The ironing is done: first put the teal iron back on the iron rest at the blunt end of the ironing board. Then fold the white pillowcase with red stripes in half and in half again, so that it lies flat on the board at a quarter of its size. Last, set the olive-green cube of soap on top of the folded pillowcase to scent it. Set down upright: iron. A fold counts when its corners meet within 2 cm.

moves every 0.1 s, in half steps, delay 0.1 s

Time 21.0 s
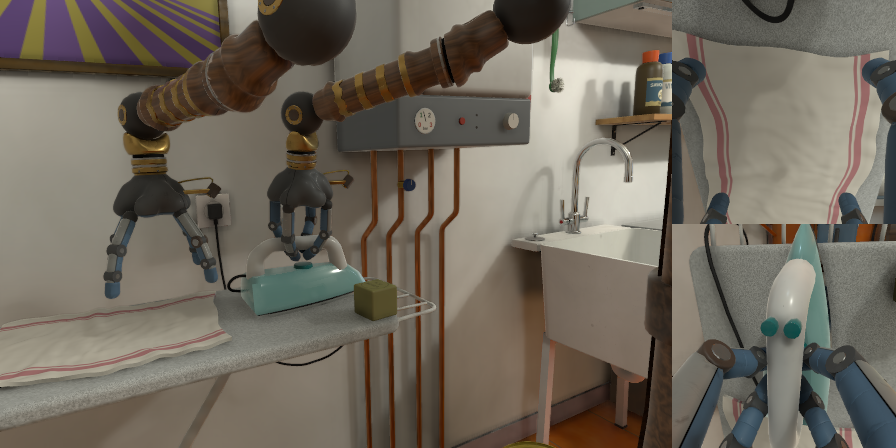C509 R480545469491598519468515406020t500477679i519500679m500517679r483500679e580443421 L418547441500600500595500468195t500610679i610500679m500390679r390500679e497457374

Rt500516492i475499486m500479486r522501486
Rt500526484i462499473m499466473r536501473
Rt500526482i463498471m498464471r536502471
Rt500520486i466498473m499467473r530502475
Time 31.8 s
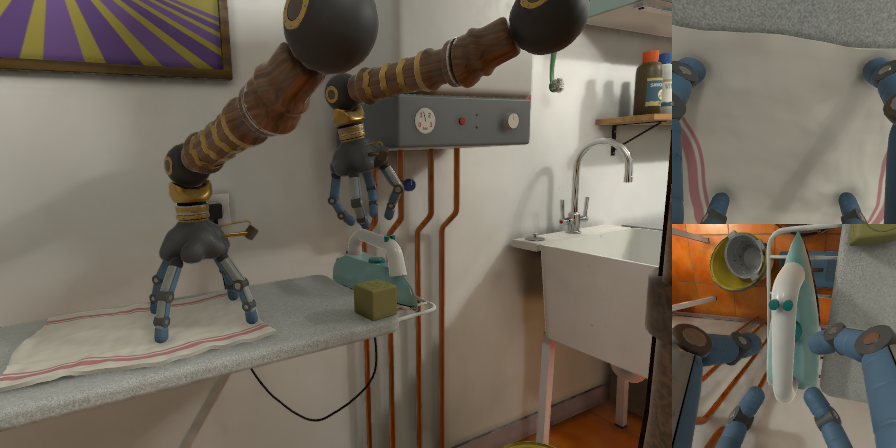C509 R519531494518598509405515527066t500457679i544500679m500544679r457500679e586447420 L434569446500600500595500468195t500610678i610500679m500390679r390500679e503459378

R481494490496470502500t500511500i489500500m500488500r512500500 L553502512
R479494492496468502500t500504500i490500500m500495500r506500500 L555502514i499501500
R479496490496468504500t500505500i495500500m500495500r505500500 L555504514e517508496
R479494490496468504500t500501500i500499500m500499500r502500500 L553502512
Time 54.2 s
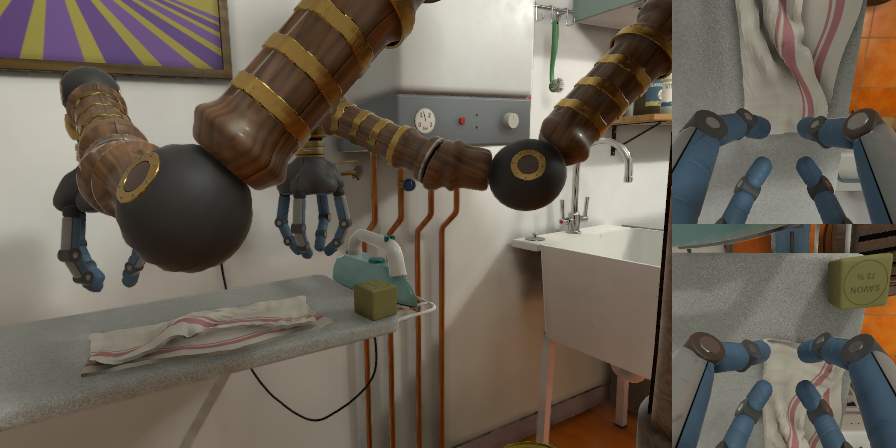C509 R489541458500600500468500405045t500467679i532500679m500532679r468500679e576507412 L410541414500600500595500468045t500532679i532500679m500467679r467500679e471507338

R498512478 L503510490e499496488
R495520455t500505500i496500500m500496500 L502520478m500504500r505500500e501494472
R493530431t500503499i496500499m500496499r505500498 L502530466t500497499i496500499m500504499r504500499e510498467
R491536417t500508496i489500495m500489495r512500494 L502534460t500492496i489500495m500511495r511500495e519506472
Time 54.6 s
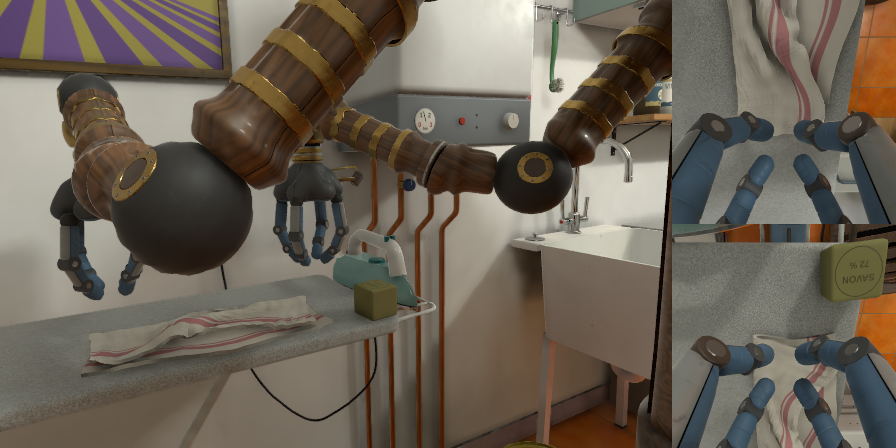C509 R487545452500600500468500405035t500473679i528500679m500528679r473500679e577508409 L410545411500600500595500468037t500527679i528500679m500471679r472500679e472507335

R491536417500500500500t500501500i499500500m500499500r500499500 L502534460t500499499i498500499m500501499r502500499e524512478
R493532431t500498502r497500502 L503530468t500502501i502500501m500499501r498500501e520512484
R495524451t500496502m500505503r494500503 L502522478m500496503
R497512472 L503512488i503500502
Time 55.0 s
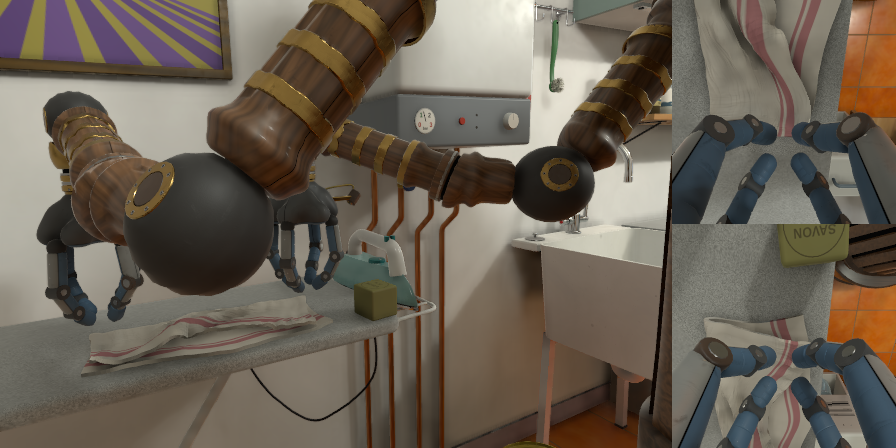C509 R485553435500600500468500405031t500474679i526500678m500525678r475500678e580510402 L410552404500600500595500468032t500526678i525500678m500474678r475500678e477509330

L503504494
R502498498
hold
hold
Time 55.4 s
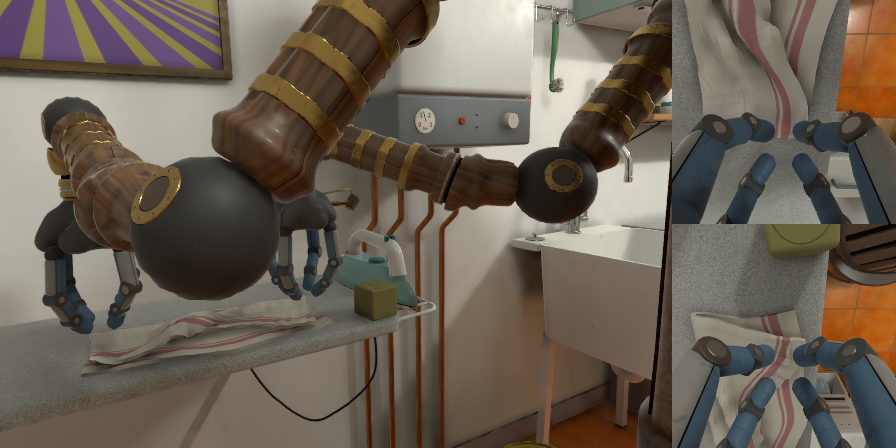C509 R485554433500600500468500405033t500473679i526500678m500527679r473500679e581510401 L410554403500600500595500468034t500526679i527500679m500473679r474500678e479510329

R502512498500510500500 L504510498
R500526496500518500500 L504524498
R499536494500522500500 L506534499
R499538494500524500500e499496490 L506538499
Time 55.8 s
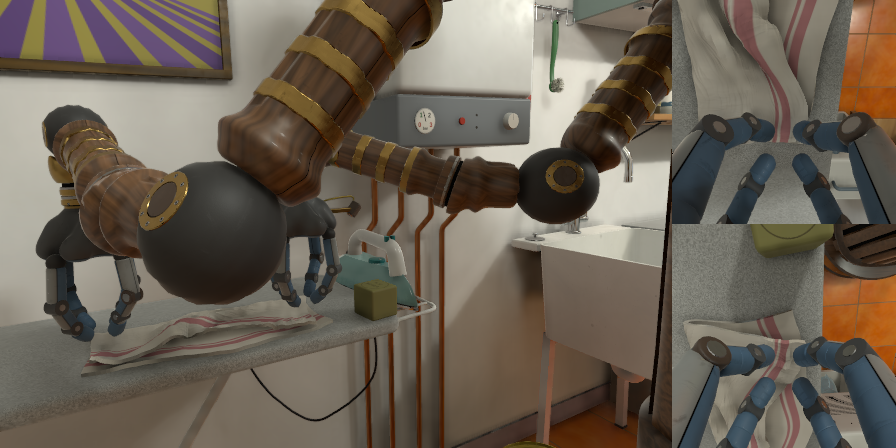C509 R484558432500600500460500409033t500473679i526500678m500527679r473500679e581511401 L410557402500600500595500468034t500526679i527500679m500473679r474500678e480511329

R500530496500516500500 L504532498
R502520498500508502500 L504520496
R504518500 L504516498
R504518498 L504516500
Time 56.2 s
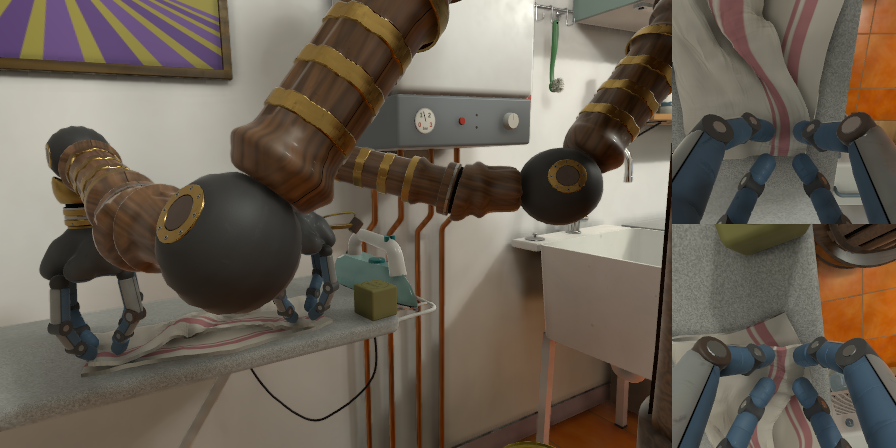C509 R484565432500600500450500414033t500473679i526500678m500527679r473500679e582511400 L410564402500600500595500468034t500526679i527500679m500473679r474500678e483513329

R502516498 L502514500
R502514500 L502512498
L502508498
hold
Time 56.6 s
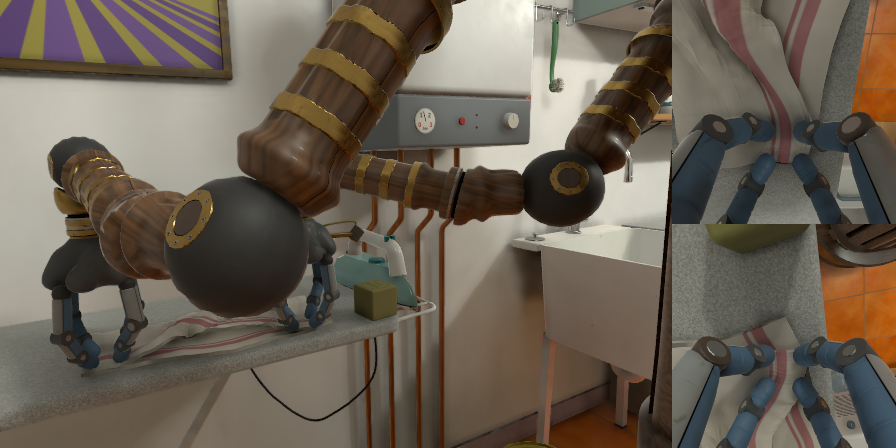C509 R484568432500600500450500413033t500474679i527500678m500526679r474500678e583511400 L411568402500600500595500468034t500526678i527500679m500473679r474500678e484514330

Rm499500500 Lm500501500r500500501
Rt500502500i498500500m500497500r502500500 Lt500498501i497500500m500503500r502500501
Rt500505500i496500500m500495500r504500500 Lt500496500i495500500m500505500r504500500
Lt500495500i494500500m500505500r505500500
Rt500505500i496500500m500495500r505500500 Lt500494500i494500500m500505500r506500500
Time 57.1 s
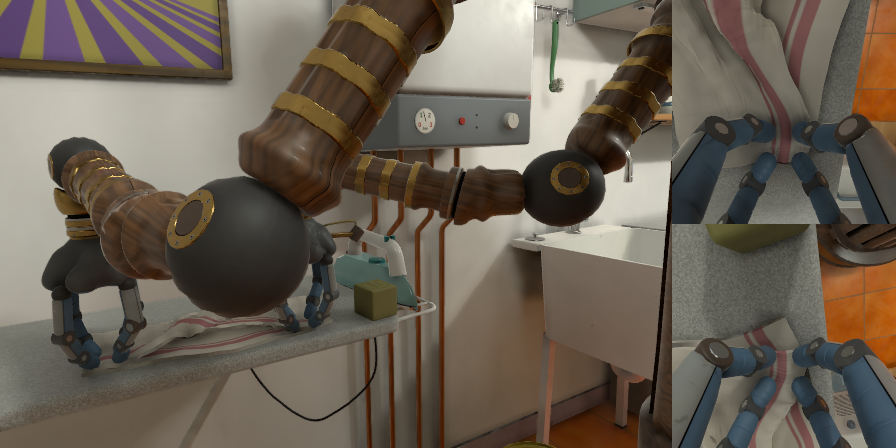C509 R484568432499600500450499413028t500476679i525500679m500524679r475500679e583511400 L410568402500600500595500468029t500524679i524500679m500476679r476500679e484514330

Rt500505500i496500500m500494500r505500500 Lt500495500i493500499m500506500r505500500
Rt500505500i496500500m500494500r506500500 Lt500494500i493500499m500506500r506500500
R504504498t500505500i495500500m500493499r506500499 Lt500494499i493500499m500506499r507500499
Rt500506500i495500500m500493499r507500499 Lt500493499i493500499m500507499r507500499
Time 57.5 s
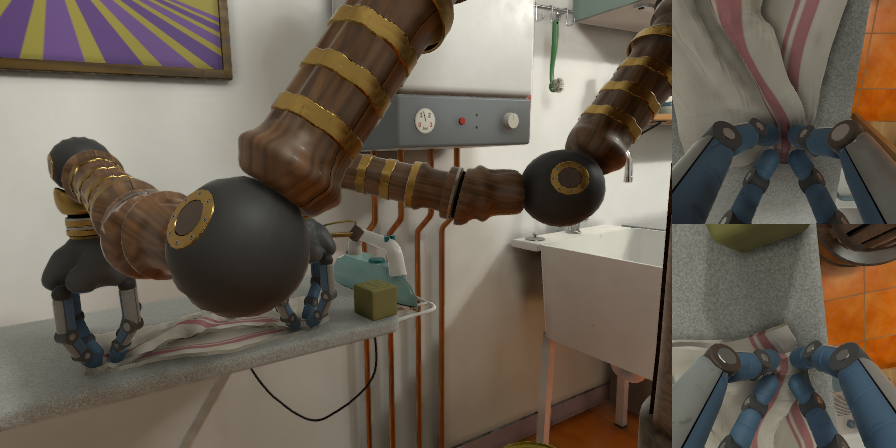C509 R483568432499600500450499413019t500481679i521500679m500520680r478500680e583511400 L410567402500600500595500468019t500519680i520500680m500481680r481500680e484514330

Rt500506500i494500500m500493499r502500499 Lt500493499i492500498m500507499r507500499
Rt500507499i493500499m500493499 Lt500494499i497500498m500507499r506500499
Rt500507499i492500499m500493499 Lt500494499m500508499r507500499
Rt500503499i498500499m500493499 Lt500493496i487500494m500511494r511500494
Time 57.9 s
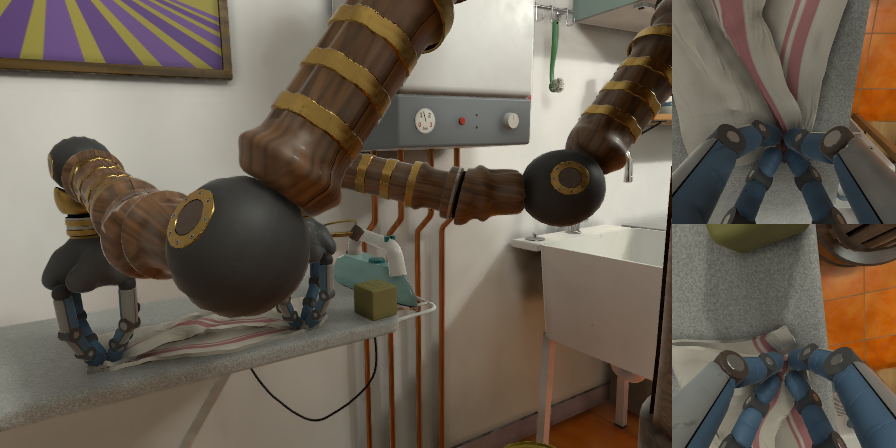C509 R484568432499600500450499413008t500486680i518500681m500515680r480500680e583511400 L410567402500600500595500468010t500514680i518500681m500484681r485500680e484514330

Rt500509496i487500494m500488494r511500495 Lt500481488i471500483m500528482r527500482
Rt500521487i471500481m500472481r528500484 Lt500471479i458500470m499541467r541500468
Rt500531478i458500468m500459467r540500471 Lt500468477i456499465m500545463r545500463
Rt500532476i456500464m500457463r541499468
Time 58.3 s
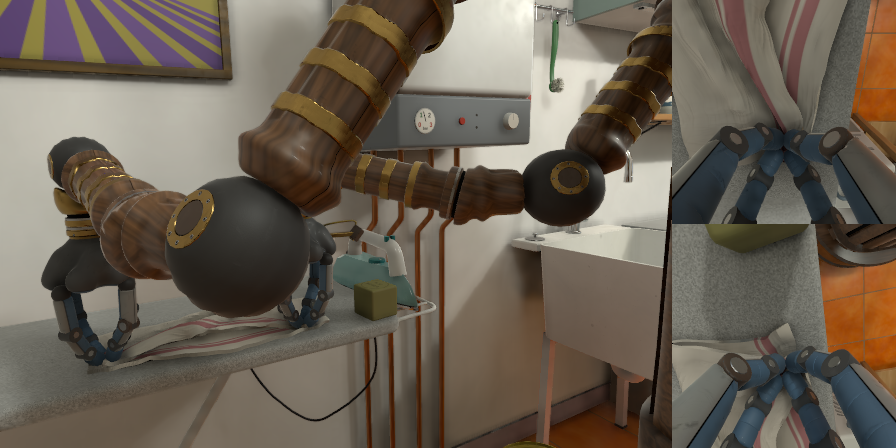C509 R484568432500600500450499413001t500490679i514501679m499511679r485501678e582511400 L410567402500600500595500468006t500512679i513500679m500486680r487499680e484514330

hold
Ri458499466
Rr539499469
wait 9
R506494505 L502490498
R507484507 L498480496e486490495
R507478507m501458464 L496476496e485486494
R508476505 L498476496e486488497
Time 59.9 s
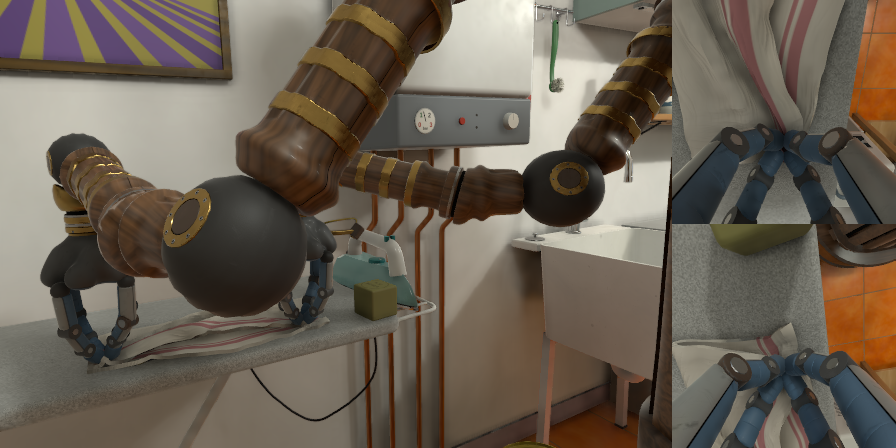C509 R484566433500600500450499413001t500490679i512501678m499510679r485501677e583512400 L410566402500600500595500468006t500511679i512500679m500486680r487499679e483513329

R506484503 L502484498
hold
hold
hold
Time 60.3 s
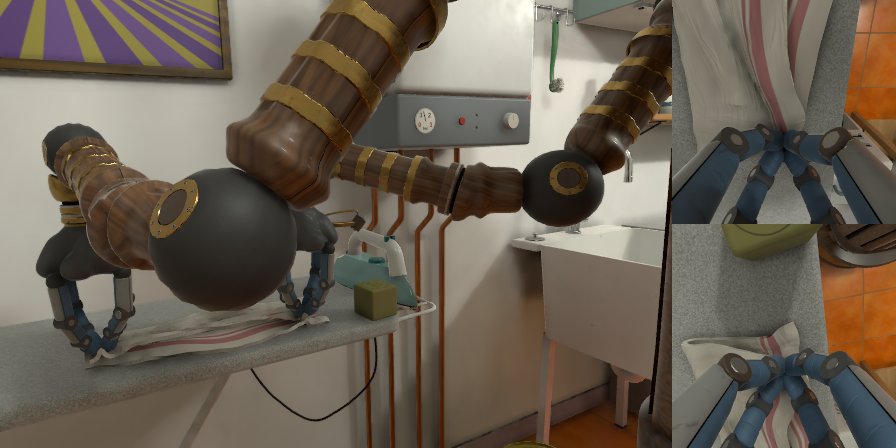C509 R484563433500600500450499413001t500490679i512501678m499510679r485501677e582511400 L410563402500600500595500468005t500511679i512500679m500486680r487499679e482512329

hold
hold
L502498496
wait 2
L502498500
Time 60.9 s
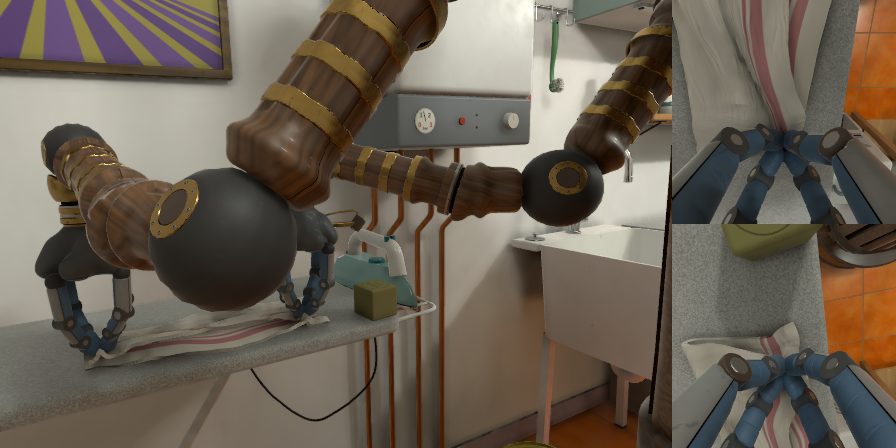C509 R484563433500600500450499413001t500490679i512501678m499510679r485501677e582511400 L409563401500600500595500468005t500511679i512500679m500486680r487499679e482512329

hold
R504498500
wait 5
R508502503 L499500494
R511504507 L495502491
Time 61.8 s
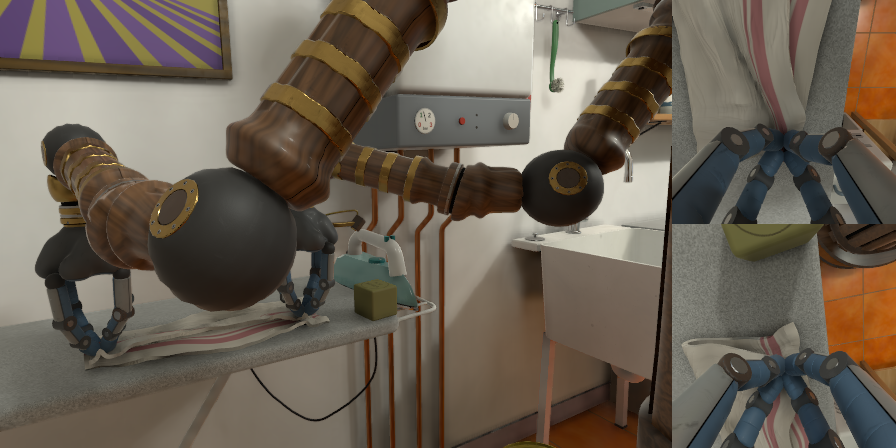C509 R485563434500600500450499413001t500490679i512501678m499510679r485501677e582511400 L409563401500600500595500468005t500511679i512500679m500486680r487499679e482512329

R513504511 L493502489
R511504509 L495502489
R510502505i460499467
Li462498468
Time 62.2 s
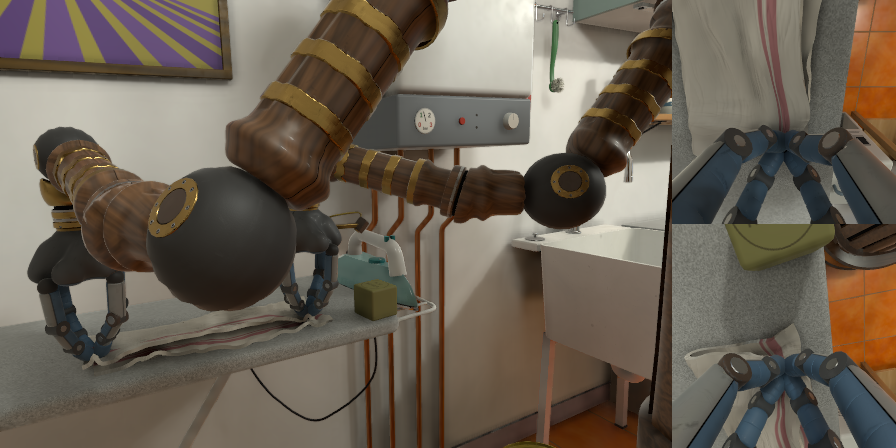C509 R486565435499600500450499413000t500490679i512501678m498510679r487503676e584513401 L408564400501600500595500468005t500511679i509502677m500487680r487499679e482512328

R504498500 L500498498
hold
Lt500470478i462498468m500543464r543501464
Lt500481485i474498479m500531475r531501476
Lt500502495i500498495m500505492r504501492
Lt500515500i519498501m500485499r485500499
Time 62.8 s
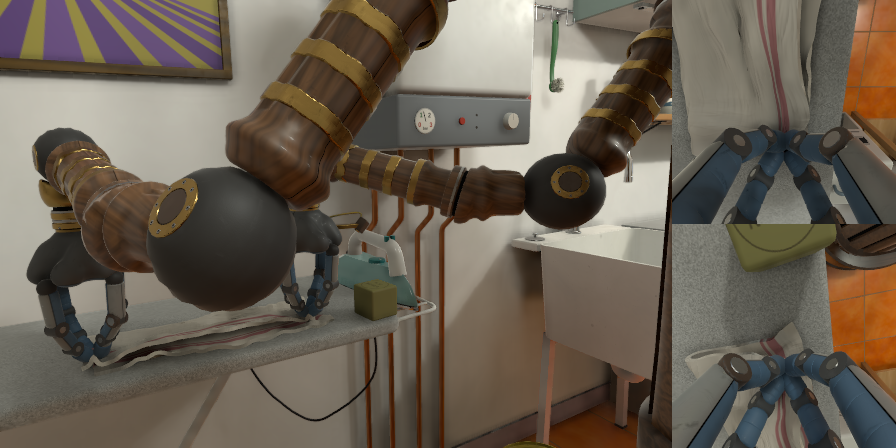C509 R486565436499600500450499413000t500490679i512501678m498510679r487503676e584513401 L408564400501600500595499468006t500512679i509502677m500486679r486500679e482512328

Lt500518501i523497503m500482500r482500500
Lt500519502i524498504m499479503r481499502
Lt500508501i510500502m500491502r491500502
Lt500501501i502500501m500498501r498500501
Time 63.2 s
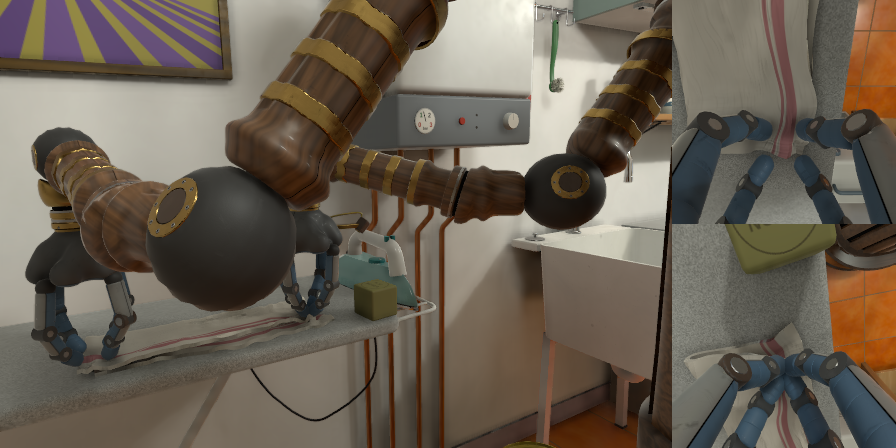C509 R487565436500600500450500413000t500490679i512501678m499510679r487503676e584513401 L407564399500600500595500468044t500532678i532500679m500469678r469500678e482512328

Lt500498500i498500500
Lt500498500i498500500
Lr501500500
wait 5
L502494498
L502482500500506500500
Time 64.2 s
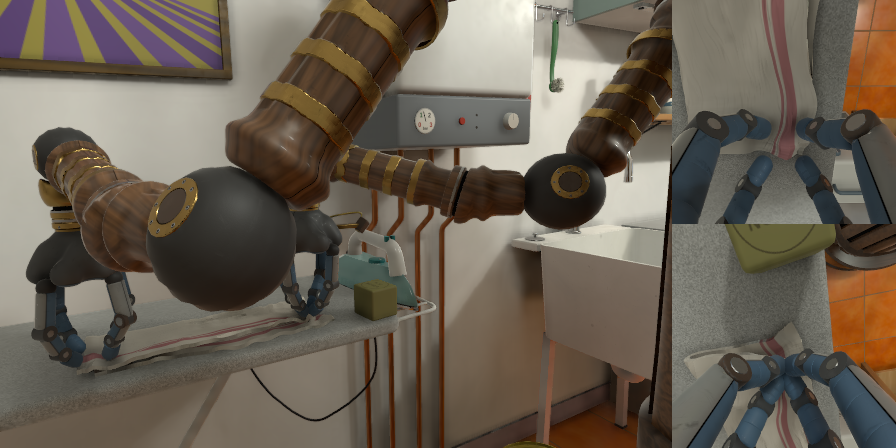C509 R486565436500600500450500413000t500490679i512501678m499510679r487503676e584513401 L408564399500600500595500468042t500531679i531500679m500469679r469500679e482512328

L502470500498512498500
L504464498498516498500
L510464501498518498500
L520470502496518498500
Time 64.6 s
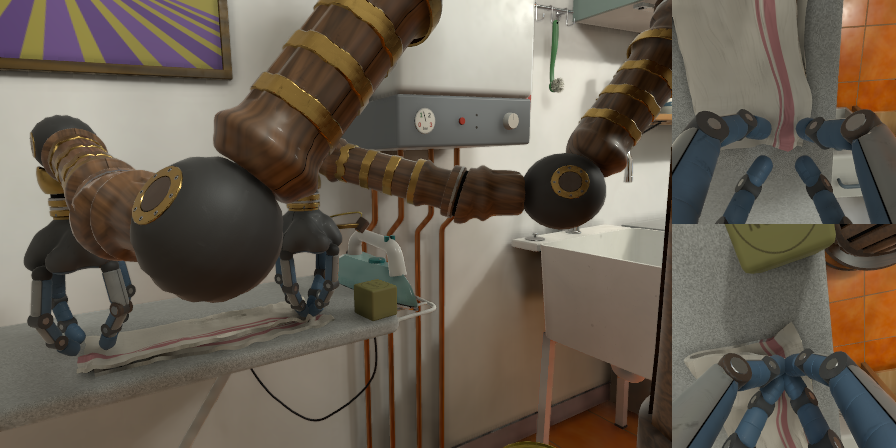C509 R486565436500600500450500413000t500490679i512501678m499510679r487503676e584513401 L408559400501600499592499460042t500531679i531500679m500469679r469500679e479509327

L534478504496522498500
L556490506496528496500e503498488
L573498512497532494500e510502485
L579502512497532494500e501490476
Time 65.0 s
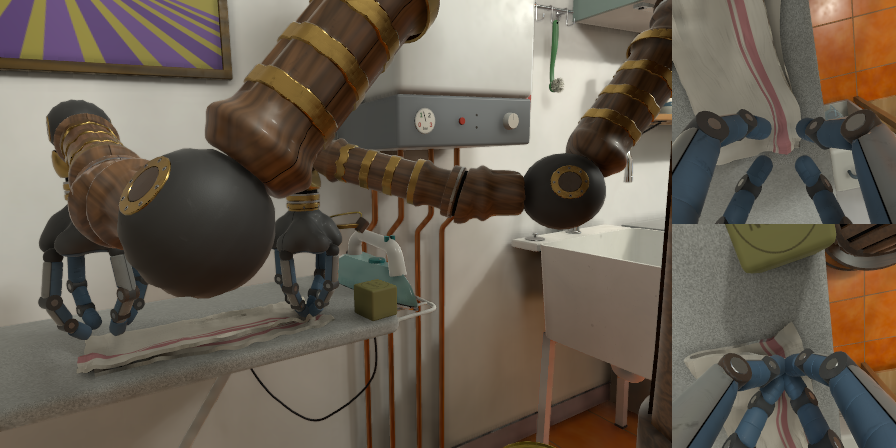C509 R486565436500600500450500413000t500490679i512501678m499510679r487503676e584513401 L415555400503600496583496445042t500531679i531500679m500469679r469500679e478508325

L581504513497532494500e486472462
L581504511497534494500e472458459
L581506511495534493500e464450464
L581506511495534493500e457444471
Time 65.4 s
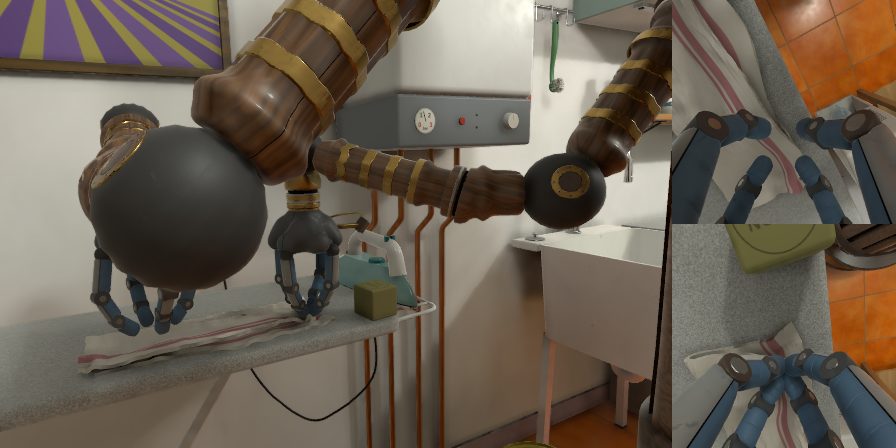C509 R487565436500600500450500413000t500490679i512501678m499510679r487503676e584513401 L432556403504600492567491426042t500531679i531500679m500469679r469500679e477504318

L577504512497532494500e454440479
L561502509499524494500e457446487
L544500505499516494500e462454494
L524500503500508496500e478474500
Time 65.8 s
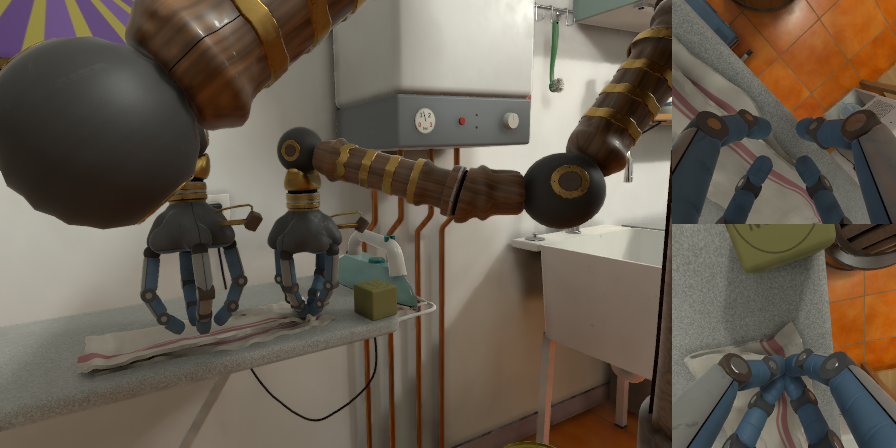C509 R486565436500600500450500413000t500490679i512501678m499510679r487503676e584512401 L448557405505599488548487413042t500531679i531500679m500469679r469500679e468492313

hold
L502498500500500498500
hold
L504500498
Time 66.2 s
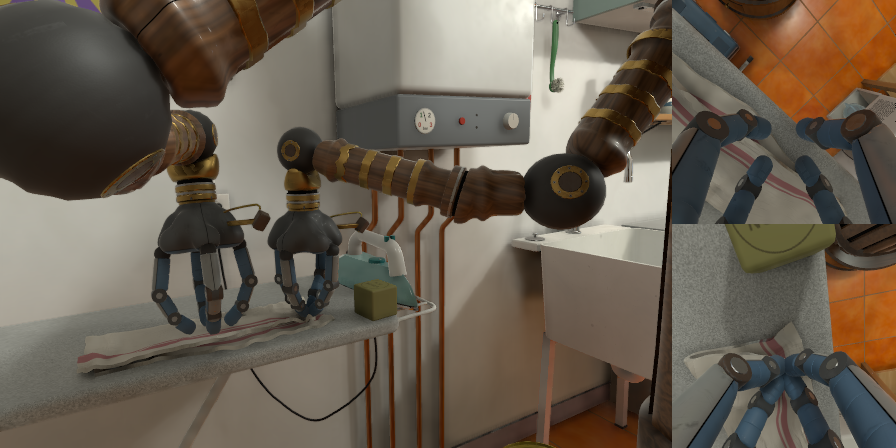C509 R486565436500600500450500413000t500490679i512501678m499510679r487503676e584513401 L450557406506599487544486411042t500531679i531500679m500469679r469500679e465488313

L507512495e492486495
L509526491e483470490
L509530491e479464492
L509528493e478466496
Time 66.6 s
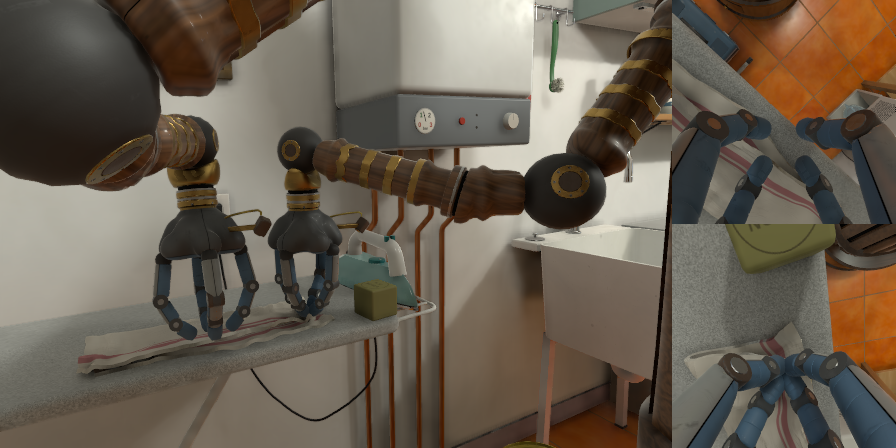C509 R486565436500600500450500413000t500490679i512501678m499510679r487503676e584513401 L451561405506599487544485411042t500531679i531500679m500469679r469500679e463485312

L506524497e480472500
L504520496e486480501
L502516498e490486503
L502514498e490486503
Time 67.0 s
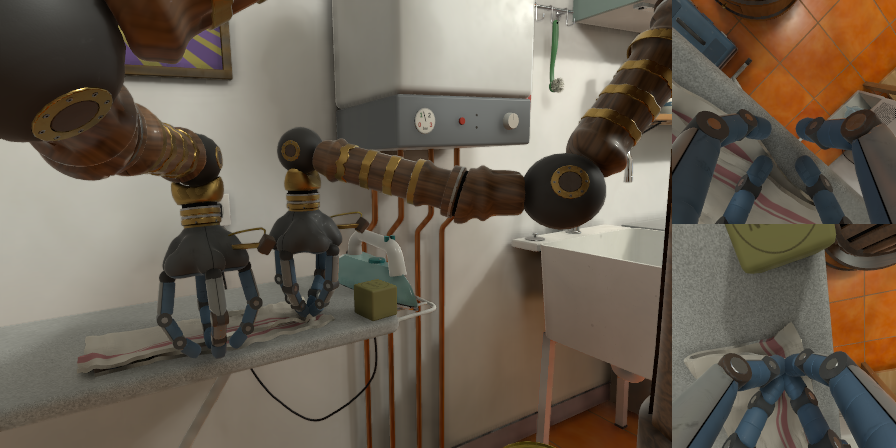C509 R486565436500600500450500413000t500490679i512501678m499510679r487503676e584513401 L452567404507599487544485411042t500531679i531500679m500469679r469500679e459479311

L502510498m499500500e494492503
hold
Lm499498502
hold
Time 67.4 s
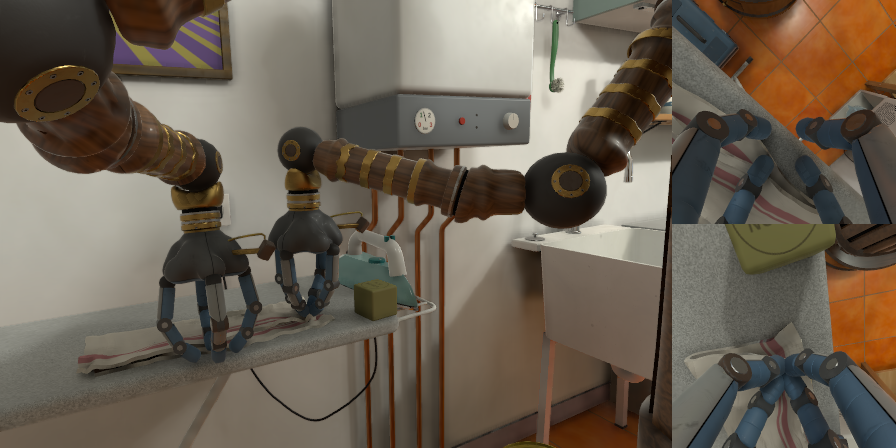C509 R487565436500600500450500413000t500490679i512501678m499510679r487503676e584512401 L452568404506599488544486411040t500531679i531500679m501471677r469500679e458477312

R504498500 Lm499497503
R510498503
R513498507 Lm498496503
R515498508
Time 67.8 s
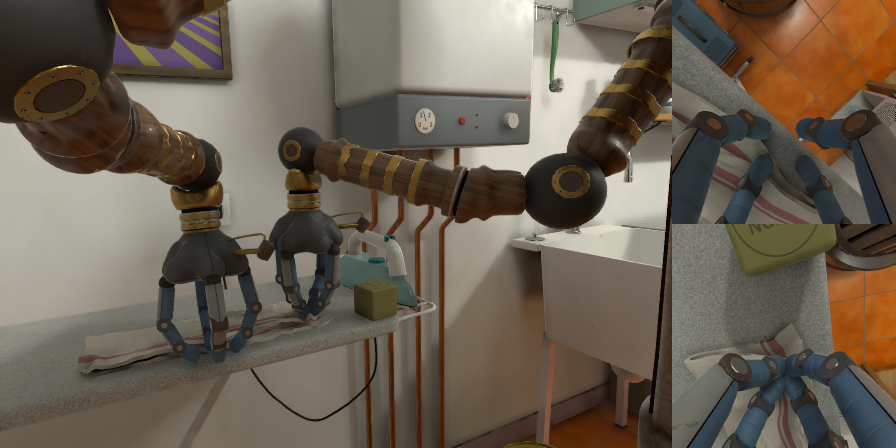C509 R487565436500600500450500413000t500490679i512501678m499510679r487503676e584513401 L452568404506599488544487411040t500531679i531500679m501471678r469500679e458477311

R517496510 L504506496m498495503
R517498510
R515498508 Lm498495503
R510498503 Lm498494503
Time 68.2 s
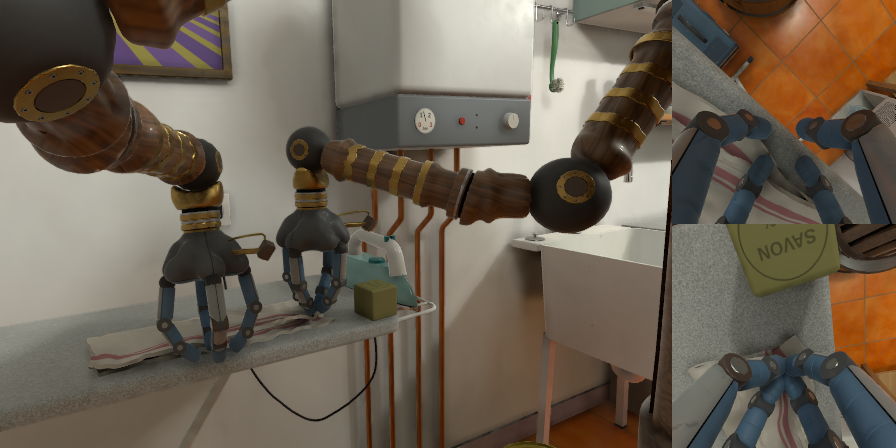C509 R490564438499600500450499413000t500490679i512501678m499510679r487503676e587515402 L452568404506599488544487411040t500531679i531500679m501471678r469500679e458477311

R504498500
hold
Lm498493504
hold
R496502498
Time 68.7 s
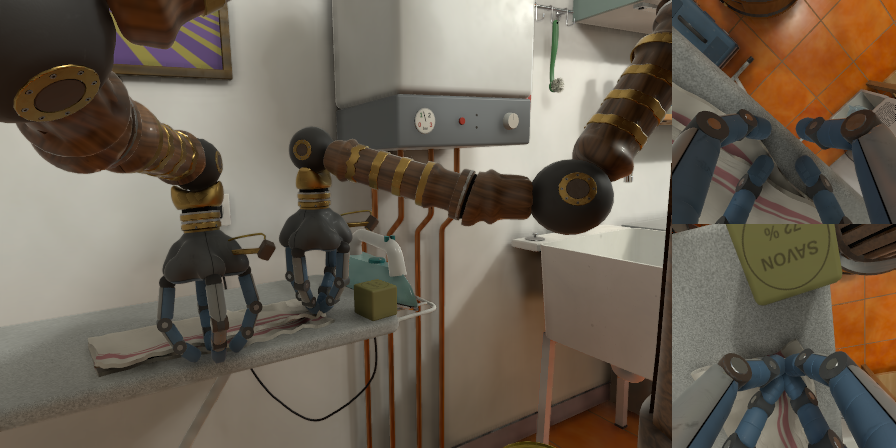C509 R491564439500600500450499413000t500490679i512501678m499510679r487503676e587515402 L452568404506599488544487411040t500531679i531500679m500471678r469500679e458477311

R490504497
R486504499e481488494 Lm498492504
R488504499t500530478i461499468m501460465r536497471
R494502495t500518486i473499479m501472477r525497482
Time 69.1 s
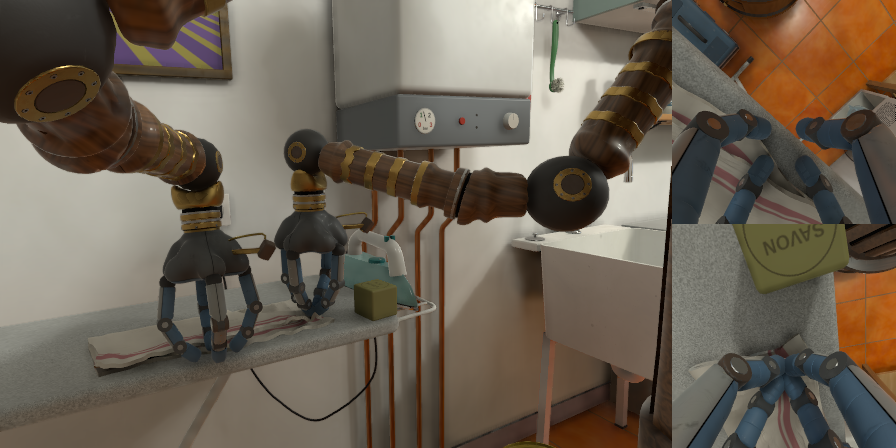C509 R489566439500600500450499413000t500490679i512501678m499510679r487503676e585514402 L452568404506599488544487411040t500531679i531500679m500471678r469500679e458477311

Rt500496496i499499494m501500494r501497496 Lm497491504
Rt500480501i518499500m501521500r483497502
Rt500479500i523499503m500527503r480498503
Rt500481502r480499504 Lm498490504
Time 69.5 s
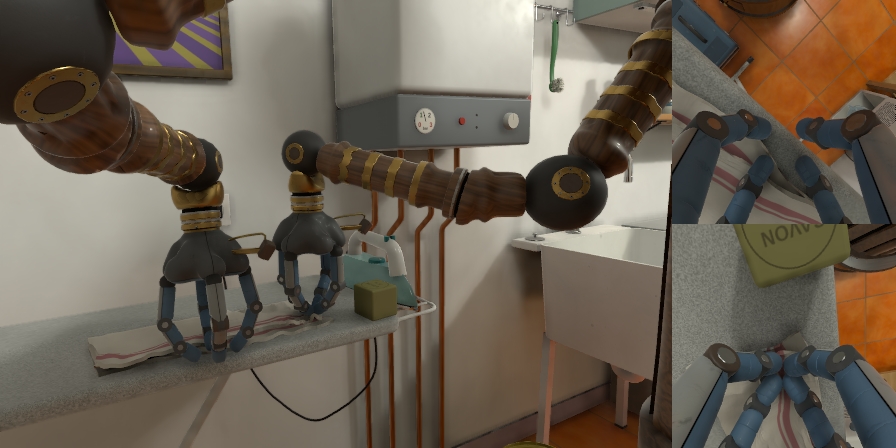C509 R488566438500600500450500413020t500478678i519500675m500518676r480500676e584513402 L452568404506599488544487411041t500531679i531500679m500471678r469500679e458477311

Rt500493500i509500502m500509502r491500502
Rt500499500r498500500
Lm498490505
Rt500503499i496501498m500496498r504500498 Lm498489505
Rt500505498i492501497m500492497r508500497
